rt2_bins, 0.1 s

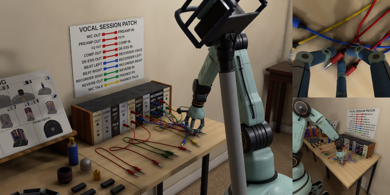R 358 -142 21, 16 3 -99, 41 -91 4, 23, tips 0 -19 146, 17 10 146, -16 10 146. Base. Camera -597 1187 782, 65 -68 -33, -72 -69 0

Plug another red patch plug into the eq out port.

0 128 128 128 128 128 128 214 128 128 128 128 128 128 128 128 128 128 128 128
